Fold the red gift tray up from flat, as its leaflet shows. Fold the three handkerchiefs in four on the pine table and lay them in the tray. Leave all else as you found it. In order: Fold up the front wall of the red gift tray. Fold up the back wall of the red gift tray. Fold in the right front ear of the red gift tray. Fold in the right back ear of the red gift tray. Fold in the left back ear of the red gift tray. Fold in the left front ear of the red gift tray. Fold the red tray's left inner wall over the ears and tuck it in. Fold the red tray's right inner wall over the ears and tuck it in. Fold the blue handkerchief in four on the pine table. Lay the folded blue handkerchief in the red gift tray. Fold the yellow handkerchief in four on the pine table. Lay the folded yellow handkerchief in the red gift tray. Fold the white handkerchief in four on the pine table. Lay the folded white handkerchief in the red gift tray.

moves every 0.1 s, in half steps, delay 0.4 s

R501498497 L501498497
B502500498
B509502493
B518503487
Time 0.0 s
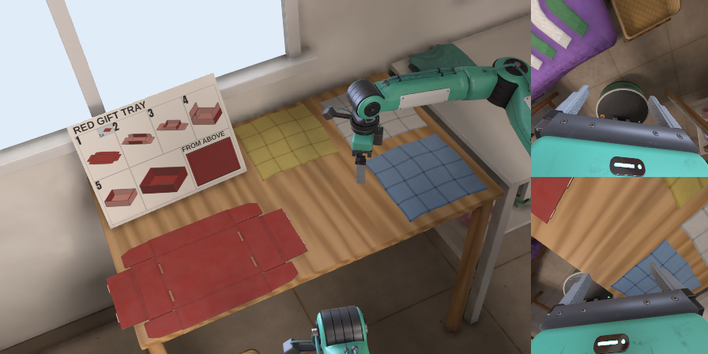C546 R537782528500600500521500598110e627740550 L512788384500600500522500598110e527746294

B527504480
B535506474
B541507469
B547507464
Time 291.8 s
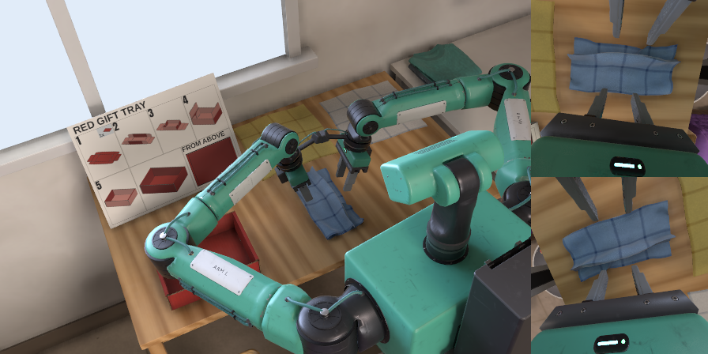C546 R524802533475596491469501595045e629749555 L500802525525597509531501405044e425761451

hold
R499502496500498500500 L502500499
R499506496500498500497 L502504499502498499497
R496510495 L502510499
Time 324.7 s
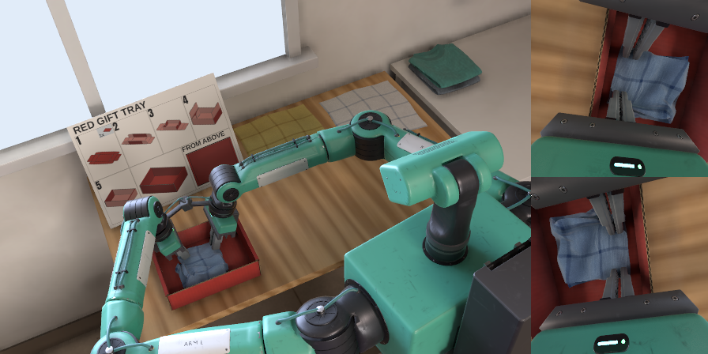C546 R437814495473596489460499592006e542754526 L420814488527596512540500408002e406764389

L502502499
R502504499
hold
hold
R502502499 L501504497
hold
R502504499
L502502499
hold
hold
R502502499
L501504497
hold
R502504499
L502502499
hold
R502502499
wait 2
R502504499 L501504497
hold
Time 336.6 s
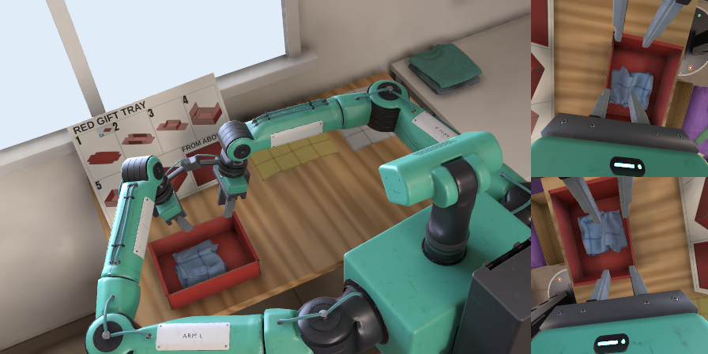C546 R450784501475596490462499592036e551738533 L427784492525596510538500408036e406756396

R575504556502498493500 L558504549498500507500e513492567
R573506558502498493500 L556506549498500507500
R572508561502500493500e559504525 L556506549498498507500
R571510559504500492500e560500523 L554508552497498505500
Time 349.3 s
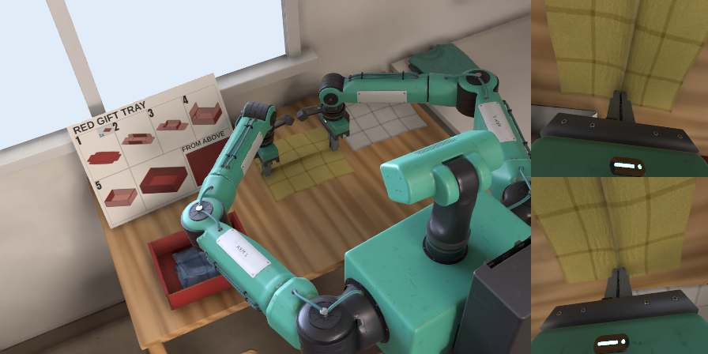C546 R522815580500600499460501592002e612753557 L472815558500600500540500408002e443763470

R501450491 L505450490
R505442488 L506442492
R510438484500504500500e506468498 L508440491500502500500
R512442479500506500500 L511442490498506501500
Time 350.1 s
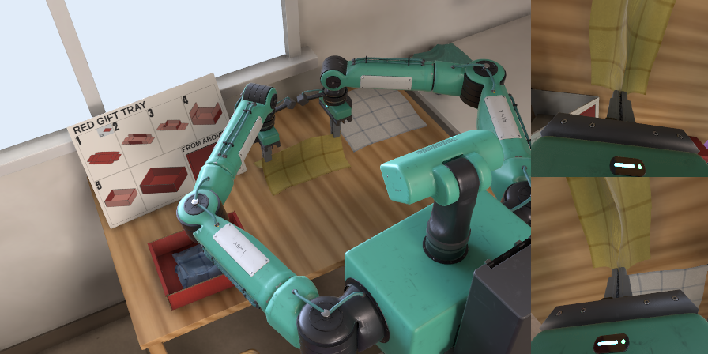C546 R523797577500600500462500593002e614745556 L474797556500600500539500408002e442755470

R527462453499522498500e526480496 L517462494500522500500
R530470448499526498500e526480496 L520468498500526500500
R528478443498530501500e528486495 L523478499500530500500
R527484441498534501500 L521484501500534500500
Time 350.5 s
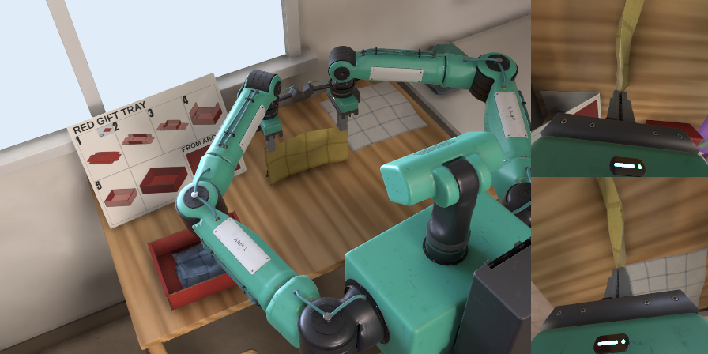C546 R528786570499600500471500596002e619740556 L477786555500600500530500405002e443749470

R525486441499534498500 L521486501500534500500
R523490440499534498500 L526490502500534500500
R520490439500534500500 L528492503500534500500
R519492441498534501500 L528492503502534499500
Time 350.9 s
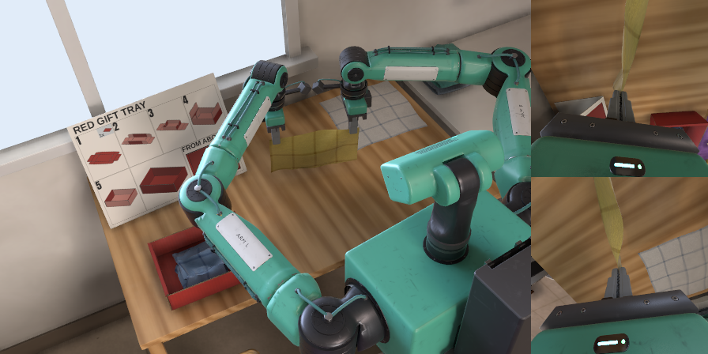C546 R535780559499600500492500600002e626736554 L482781555500600499509500400002e445744472

R515494443498534501500 L528494503502534499500
R511494444499534498500e503486497 L528496503500534500500
R508494445499534498500e501484497 L530496503500534500500
R506494446500534500500e499488498 L532496502500534500500
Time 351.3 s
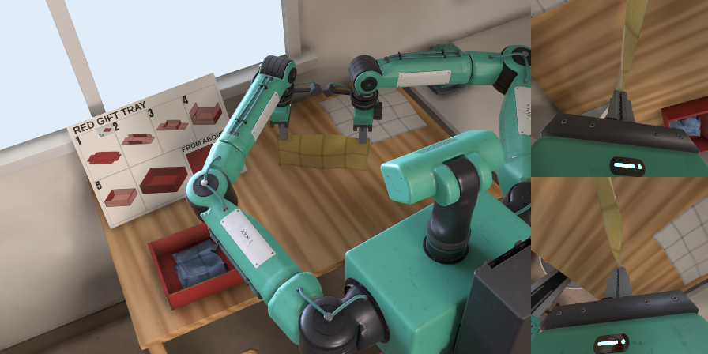C546 R540779546500600501518500598002e631734553 L488779556500600499483499401002e448743474

R504498448500534500500e491490499 L533496504500534500500
R501498451497534499500e487490500 L533498504502534499500
R495500453497534499500e484490501 L532500502502534499500
R492500454500534500500e479488500 L532500502500534500500
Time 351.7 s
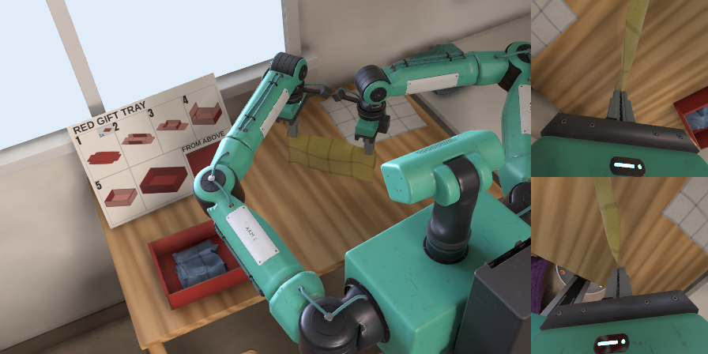C546 R542778535500600500543500590002e633732552 L495778557500600500458499409002e452743477

R492502456500534500500 L535502504500534500500
R491502459500534500500 L536502501500534500500
R487502460500534500500 L538502500500534500500
R484502463500534500500 L535502499502534499500
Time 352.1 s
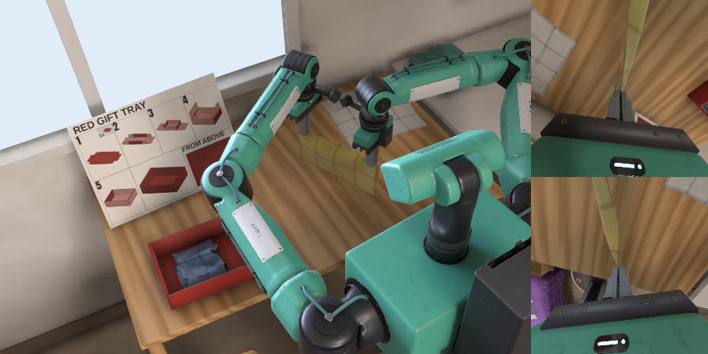C546 R542778525500600500565500576002e631729552 L502778559500600500436500424002e457743479

R486502469500530500500 L533502498502530499500
R490502476500524500500 L526502496500524500500
R492500482500518500500 L520500496500518500500
R493500485500512500500 L515500495500512500500
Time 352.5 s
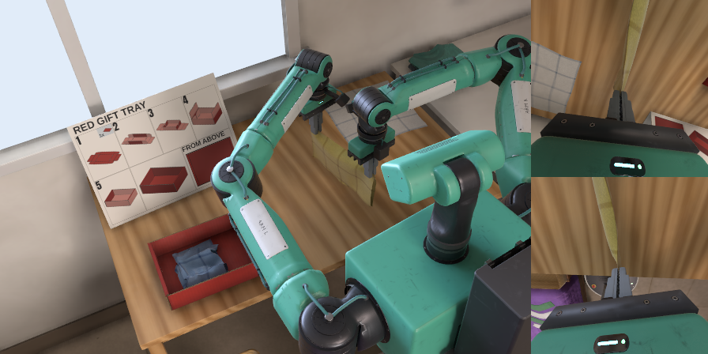C546 R540779516500600500582500557002e626726552 L510779560499600500418499443002e462743482

R495500491500506500500
L501498497500502500500
R499498498
hold
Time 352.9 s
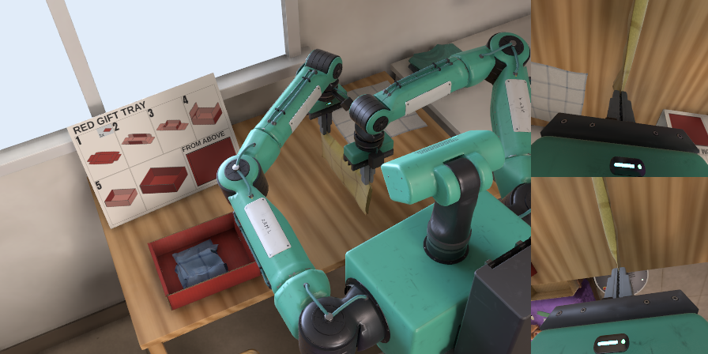C546 R538779512500600500591500542002e621724552 L515780559499600500409499458002e465744484

hold
hold
hold
hold
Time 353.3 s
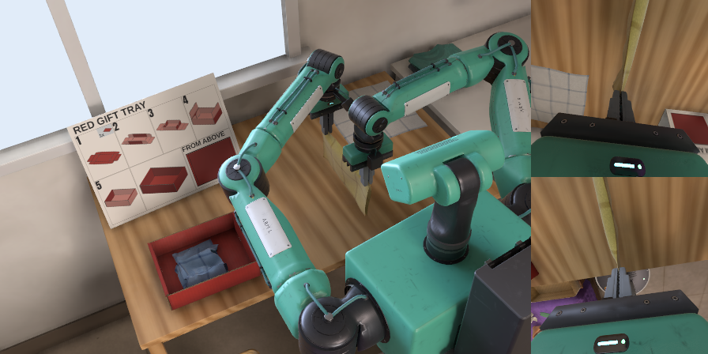C546 R538780511500600500591500540002e620723552 L516780559499600500409499459002e466744484

hold
hold
hold
hold
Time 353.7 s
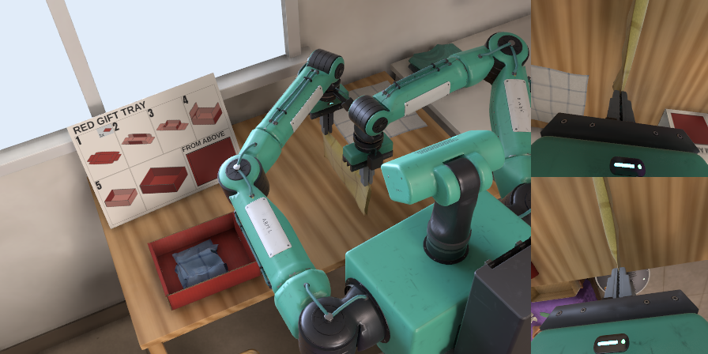C546 R538780511500600500591500541002e620723552 L516780559499600500409499459002e466744484

hold
R497502497 L499504496
R494508494 L494510494501500497500
R489516493 L489518493
R487522492 L487522492
R482528491e476508504 L484528490500502500500e484512490
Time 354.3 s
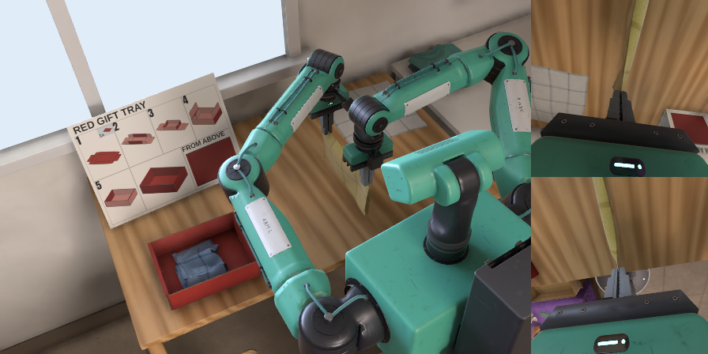C546 R538780511500600500591500541002e620723552 L516780559499600500409499459002e466744484

R477532488 L477530488
R474532485 L474530485
R474530485 L472530486
R472530486 L472530486
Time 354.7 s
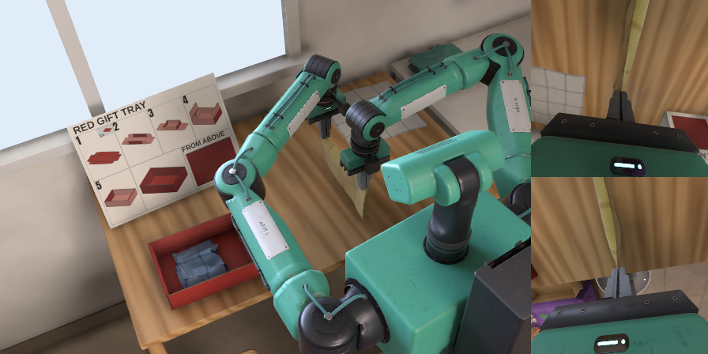C546 R536783510500600500591500541002e618725553 L514784558500600500409500459002e463747483

R472528486 L472530486
R472528486 L472530486
R472530484 L470528486
R472530486 L472528486
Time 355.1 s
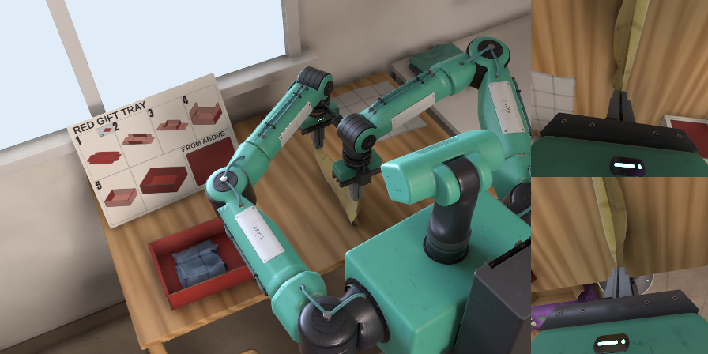C546 R530790508500600500591500540002e610727553 L509791556500600500408500460002e457750480

R472528486 L472528484
R470526484 L472528484
R470526484 L470526484
R472528484e463514495 L470526484
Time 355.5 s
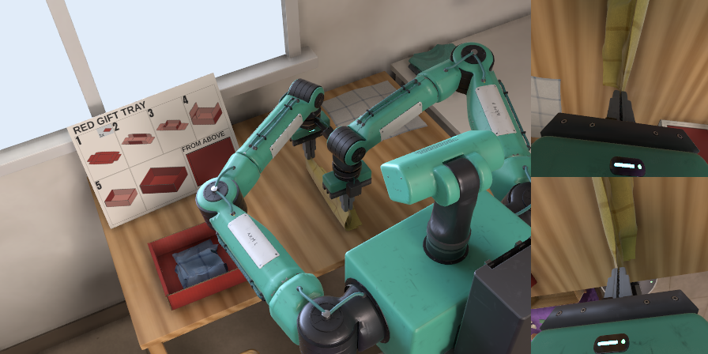C546 R524797505500600500591500541002e602730553 L503798554500600500408500460002e452754477

R470526484e462510493 L470526484
R470524484 L468524485
R470522484 L468522485
R472520486 L472518486e482506485
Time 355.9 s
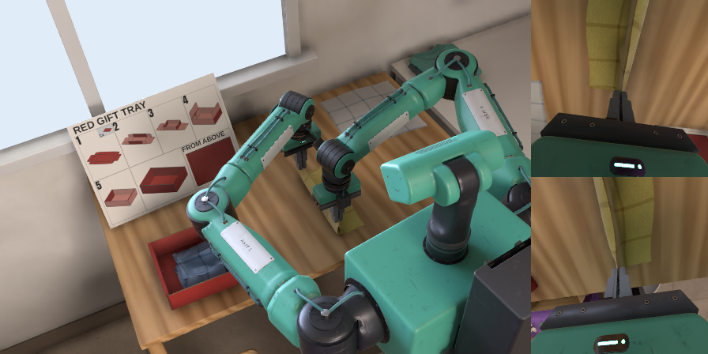C546 R518804502500600500591500541002e594734553 L496804550500600500408500460002e446758473

R477514488 L477514488
R484508490 L482508491
R487506494500502500512 L487504492500500500512
R492502494 L492500494
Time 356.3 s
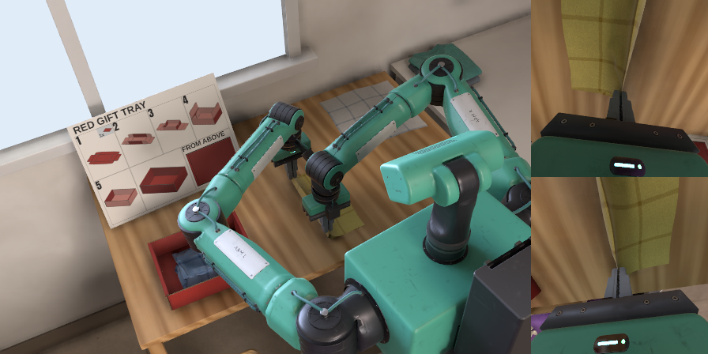C546 R511809499500600500591500541002e585736551 L489810547501600500408501460002e441762468

R494500496500500500515 L494498496500500500515
R492498496 L492500496
R489500493501500502508 L490500495500500500508
R487500492 L487500492
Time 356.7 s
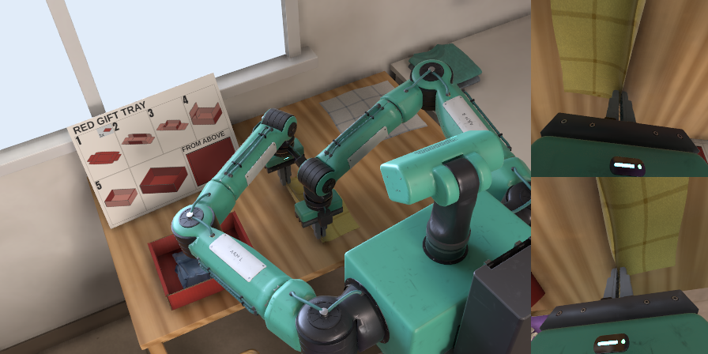C546 R506812497500600500592500540013e580738550 L485813546501600500408501460013e438762466

R487498492 L487498492
R487494492 L487492492
R487488494 L487486492
R492478496502496499500 L489478493498498501500
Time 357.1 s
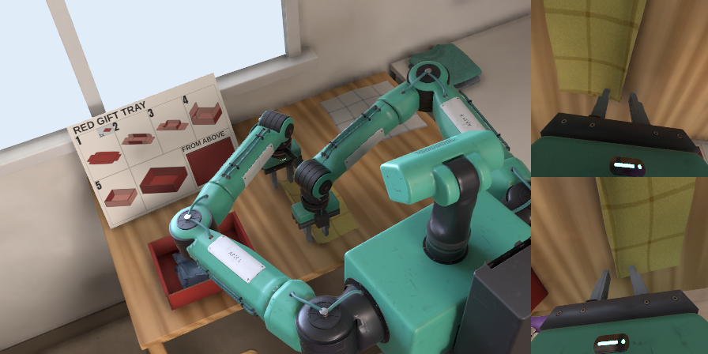C546 R504812496500600500592500540036e578739549 L483813545501600500408501460036e437763464

R502470499503492501500 L492470494497494499500
R512460505505488503500 L491460492497486499500
R518454511505480503500 L489454487495478497500
R525462519506472504500 L489460480492472496500
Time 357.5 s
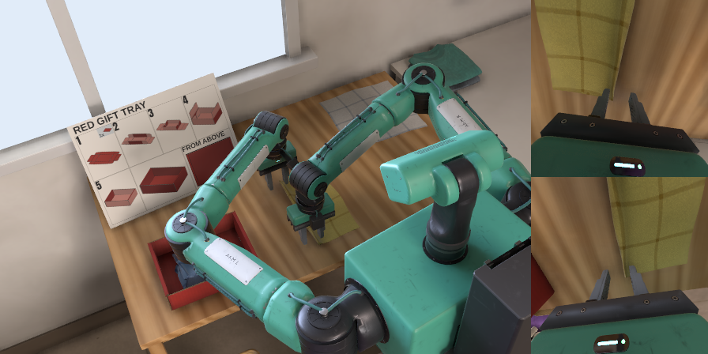C546 R501811495500600500592500540036e575738548 L480812543501600500408501460036e434762462

R531476526506466504500e546484513 L493476477492466496500e491488490
R534486529506464504500 L498486475494464496500
R533490531506464504500 L502490472494464496500
R529494533506464504500 L504494473494464496500
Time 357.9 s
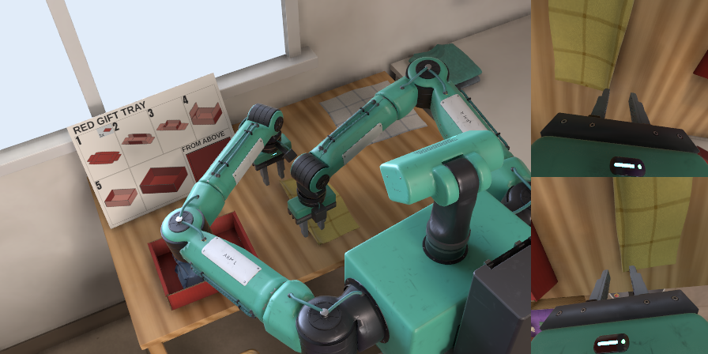C546 R503803496498600503587500549036e578734548 L477804541502600498413501451036e433759461

R527496531506464504500 L508496474494464494500
R525496532504466505500 L510496474496466493500
R523496533504466507500 L512496473496466495500
R519498532504464507500 L517498474496464495500
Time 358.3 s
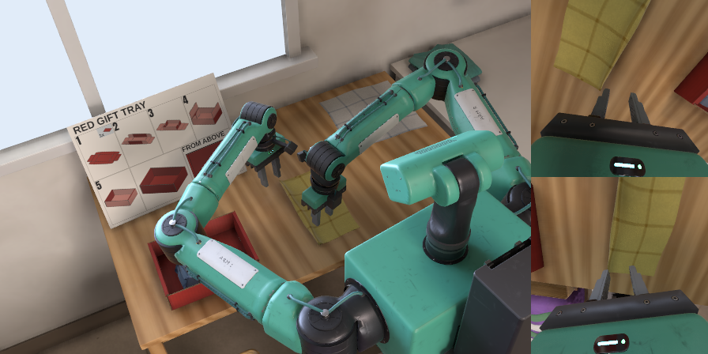C546 R510800503493600506571501570036e589731551 L476800536507600494429501429036e430758458

R518500530504464505500 L519500475496464493500
R514500529502464506500e545510504 L519500475498464492500e488506483
R511500528502464506500 L520500477498464494500
R509502529502464506500 L522500478498464494500
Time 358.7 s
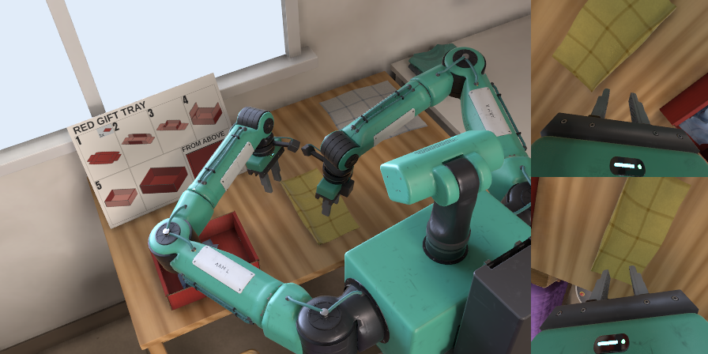C546 R515799510487599507549500587036e601733554 L478800531512599494451501413036e427760454

R507504527502464506500 L525502479498464494500
R506504525502464506500 L525504481500464494500
R505504522500464506500 L528504483501464496500
R503504522499464504500 L529504484501464496500
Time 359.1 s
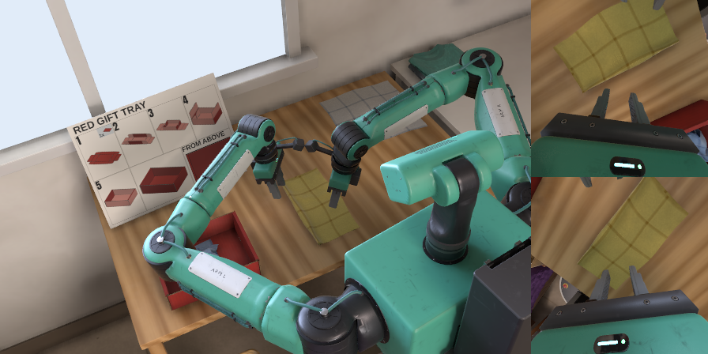C546 R518799517481598504523500597036e611736555 L482800525519598496477500403036e424761450

R500506521499464504500 L531504486501464496500
R500506519499466504500 L532506488500464494500
R499506515499466504500e511512501 L530506490501466496500e499506498
R499504511499472504500 L525504492501472496500e499504498
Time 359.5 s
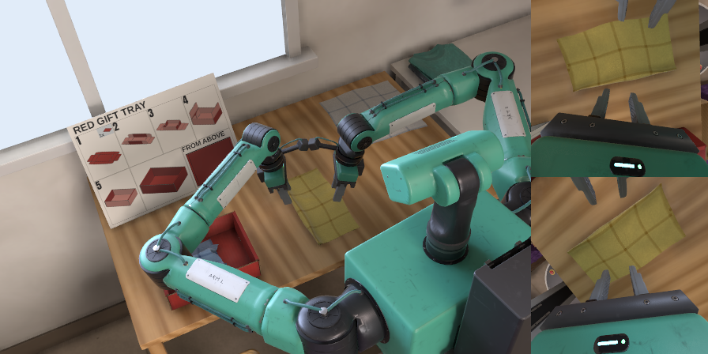C546 R519801523477597499496500600036e619740556 L488801522523597502505501400036e422764447

R500502506501480504500 L517502494501480497500e500502500
R501500502501490502500
L503498497500498500500
L501498497
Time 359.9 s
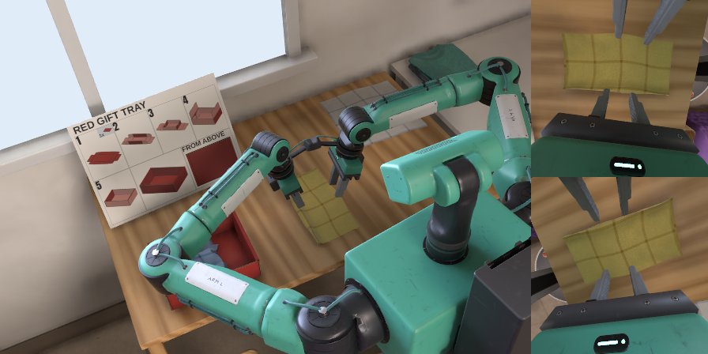C546 R519802527475596491469501595036e622744556 L495803519525597509532500405036e422766446

hold
hold
R499502498500496500500 L501504497499498498500
R499508496502494499500 L504508494499496498500
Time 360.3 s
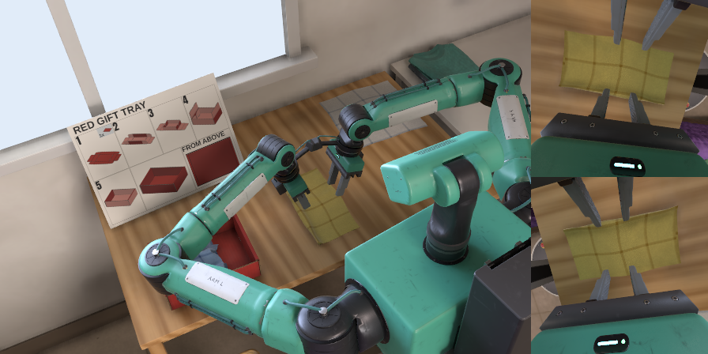C546 R519803528474596489460500592036e623745556 L497803519525596511540500408036e422766445

R498512494502494499500 L506512494500494500500
R500516494500494500500 L506516492500494500500
R500524494500494500500 L506522492500494500500
R500528494500494500500 L506528494500494500500
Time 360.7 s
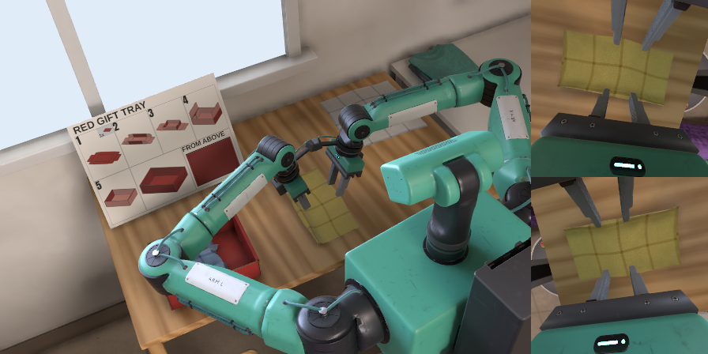C546 R519803528475596488458500591036e623745556 L497804518526596511541500409036e422766445

R501528496 L504528494
R501524497 L501524497
R499518498 L499518498
R500512500 L501512497
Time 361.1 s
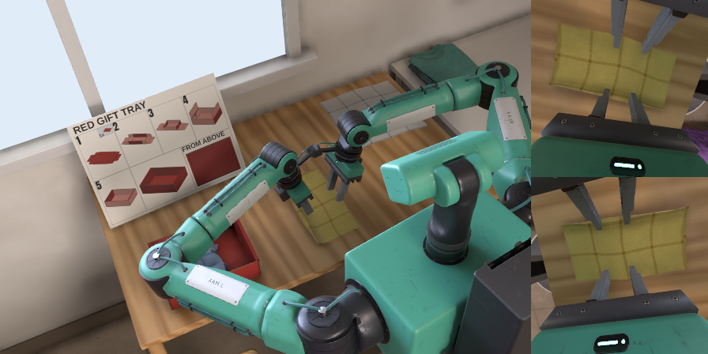C546 R519807527475596488455500589036e622747556 L498807517525596512545500411036e422768445

L501506497
R501500497
hold
hold
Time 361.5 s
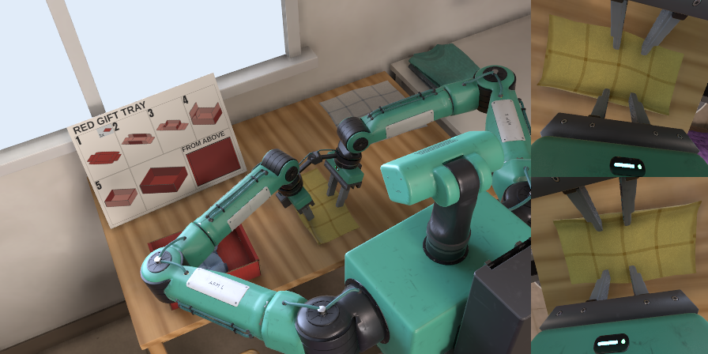C546 R518813527476596487453500588036e622750556 L499813517525596512546499411036e422771444

hold
R502500499 L500500500
R502504499 L500504500
R499504498 L501504497
R499504498 L501504497
R501504497 L499504498
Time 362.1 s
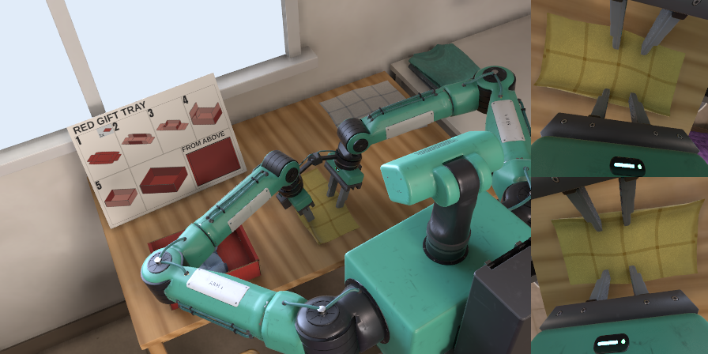C546 R518814527475596487453500589036e622751556 L499814517525596512546499411036e422772444

R501504497 L499504498
R500504500 L499506498
R500506500
L499504498
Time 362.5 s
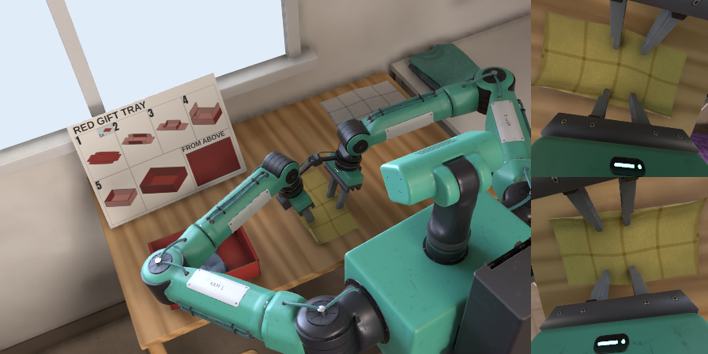C546 R518815527475596487453500589036e621752556 L499815517525596513546500411036e422773444

R502504499499500498493 L499504498500500500493
R500504500
L500506500
L500504500
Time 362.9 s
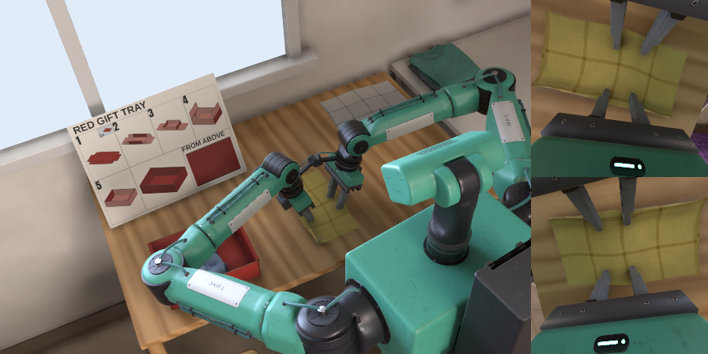C546 R518815527475596488453499589036e622752556 L499815517525596513546500411036e422773443

R499504498500500500495 L500504500500500500495
hold
R502504499499500498494 L500504500501500502494
R500504500
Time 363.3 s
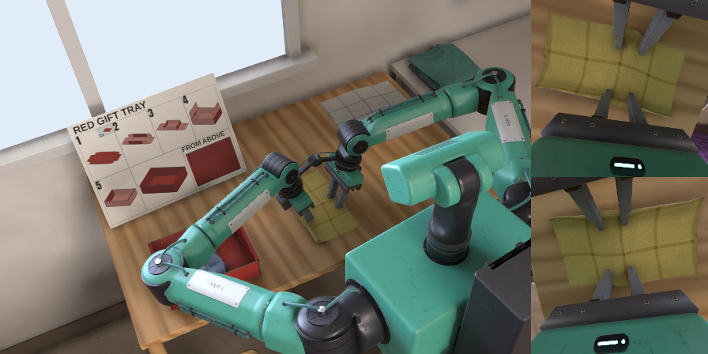C546 R518815527476596488453500589029e621752556 L499815517525596513546500411029e422773443

R500504500498500501495 L500504500500500500493
hold
R502504499499500498495 L500504500500500500496
R500504500 L499504503
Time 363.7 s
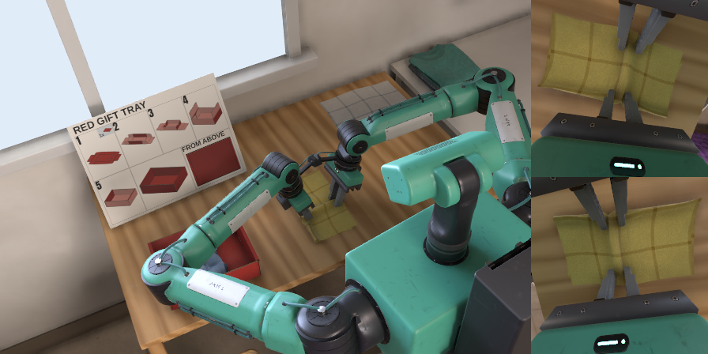C546 R518815528476596488453500589019e621752556 L499815517525596513546500411019e422773444

R500504500500500500495 L499504503500500500495
R500504500500500500500 L500504500500500500495
L500504500
hold
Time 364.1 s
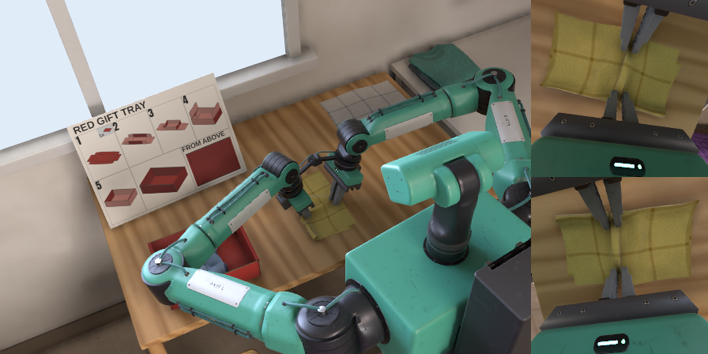C546 R518815528476596487453500588008e621752556 L499815517525596513546500411009e422773444

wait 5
L499506498
hold
L499504498
hold
hold
hold
hold
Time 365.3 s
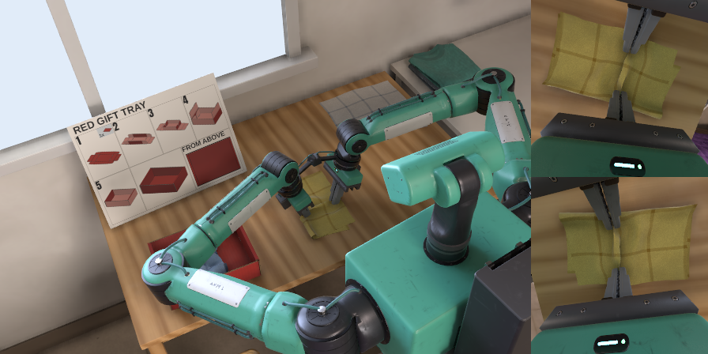C546 R518815528476596487453500588002e621752556 L499815518525596513546500411002e422773444

hold
hold
hold
L499506498
hold
hold
L499504498
hold
hold
hold
hold
L499506498
hold
hold
L499504498
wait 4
L499506498
hold
hold
L499504498
hold
hold
hold
L500506500
hold
L499504498
hold
hold
hold
L499506498
hold
L499504498
R501504502
L498506501
hold
hold
hold
R502500499 L499500498499498503500
R502496499 L499496498
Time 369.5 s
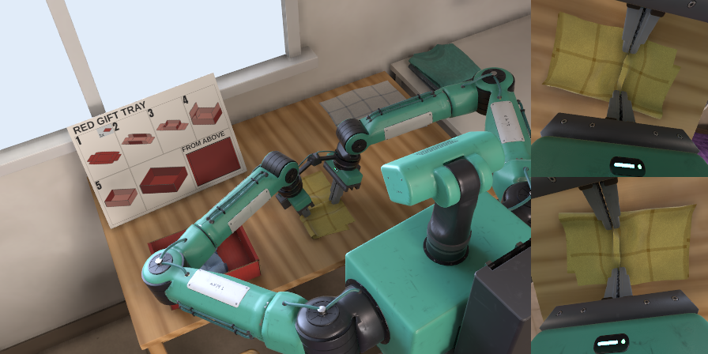C546 R518815528476596487453500588002e621752556 L499815518525596513546500411002e422773444

R502492499 L499494498499498503500
R501488497 L499490498
R501486497 L499486498
R501482497500502500500 L499482498500502500500
R501474497 L501474497500504500500
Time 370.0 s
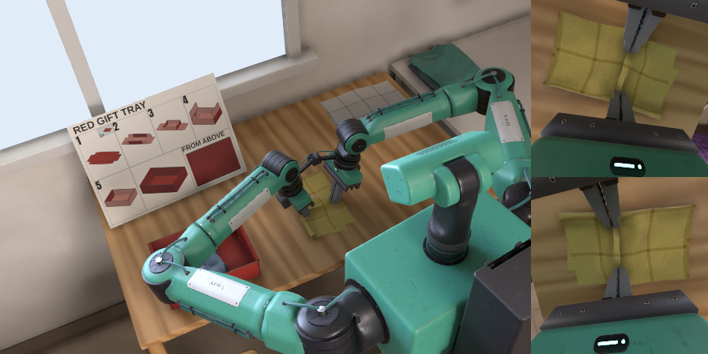C546 R518815528476596487453500589002e621752556 L499815518525596513547500412002e422773444

R501468496500504500500 L502466499500504500500
R503460495500504500500 L502458499500504500500
R503452495500504500500 L501452497500504500500
R502448493500504500500e499470498 L503448495500506500500
